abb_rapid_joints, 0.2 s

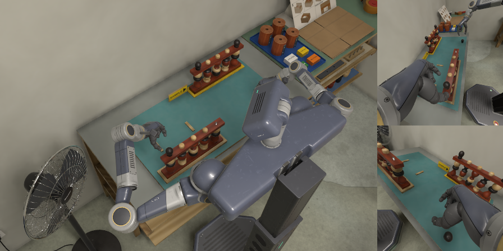R joints 95 68 -91 74 112 -72 -44, 391 -431 181, -16 38 -91, 92 39 0, 31, tips 14 15 124, 15 78 126, 6 44 74, -10 40 66, -21 39 59. L joints 68 83 -78 99 120 -76 -17, 404 177 355, -33 -24 -91, -57 82 -1, 35, tips 15 -13 124, 15 -82 125, 6 -43 74, -10 -40 66, -21 -39 60. Torso joints 687. Base. Camera -302 617 1650, 44 -36 -82, -63 -78 1
T_ROB_R: MoveAbsJ [95.3,67.8,-91.5,74.4,112.1,-71.5,-44.0], vmax, fine, tool0;
T_ROB_R: g_MoveTo 30.5;
T_ROB_R: Set_thumb [14.5,15.4,124.2];
T_ROB_R: Set_index [15.0,78.1,125.6];
T_ROB_R: Set_middle [6.4,43.8,74.3];
T_ROB_R: Set_ring [-9.8,40.4,65.8];
T_ROB_R: Set_little [-21.0,38.9,59.5];
T_ROB_L: MoveAbsJ [67.7,83.3,-77.9,99.4,119.7,-75.8,-16.8], vmax, fine, tool0;
T_ROB_L: g_MoveTo 34.8;
T_ROB_L: Set_thumb [14.8,-12.6,124.1];
T_ROB_L: Set_index [14.7,-81.5,125.4];
T_ROB_L: Set_middle [6.4,-43.3,74.3];
T_ROB_L: Set_ring [-9.6,-40.4,66.2];
T_ROB_L: Set_little [-21.0,-39.5,59.9];
Set_torso [686.9];
Set_base [0.0,0.0,0.0];

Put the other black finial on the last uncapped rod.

T_ROB_R: MoveAbsJ [92.7,67.1,-89.8,62.5,113.5,-74.3,-52.1], vmax, fine, tool0;
T_ROB_R: g_MoveTo 30.6;
T_ROB_R: Set_thumb [14.6,15.4,124.2];
T_ROB_R: Set_middle [6.4,44.0,73.7];
T_ROB_R: Set_little [-21.6,38.7,59.5];
T_ROB_L: MoveAbsJ [67.7,83.2,-78.0,99.4,119.5,-75.7,-16.9], vmax, fine, tool0;
T_ROB_L: g_MoveTo 34.9;
T_ROB_L: Set_thumb [14.9,-11.8,124.2];
T_ROB_L: Set_index [14.7,-81.7,125.4];
T_ROB_L: Set_middle [6.5,-43.3,74.4];
T_ROB_L: Set_ring [-9.6,-40.4,65.9];
T_ROB_L: Set_little [-20.8,-39.5,60.0];
Set_torso [688.1];
